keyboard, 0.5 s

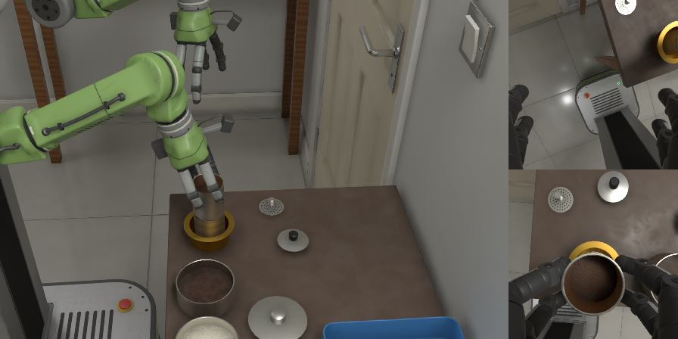R -72 779 883, 30 95 6, 19 0 -98, 43, tips 19 -29 146, 18 30 146, -18 30 146, -18 -30 146. L -94 694 1113, 6 99 -12, -29 -9 -95, 126, tips 18 74 147, 18 -74 147, -18 -74 147, -18 74 147. Base. Camera 907, 1 64 77, 100 -2 0

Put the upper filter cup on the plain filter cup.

R> d1 f4 z4 thumb 1 -11 2 index 0 14 3 middle 0 15 3 ring 0 -15 3
